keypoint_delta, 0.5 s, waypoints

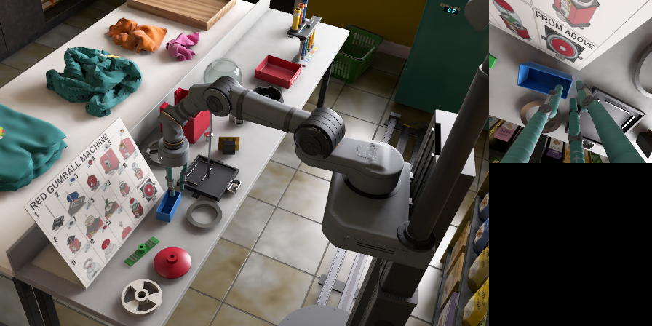R -135 1310 1268, 1 100 -1, -72 1 69, 34. Base. Camera 1362, 5 68 73, 100 -8 0

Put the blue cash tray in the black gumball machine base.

R499530500499500500499499500
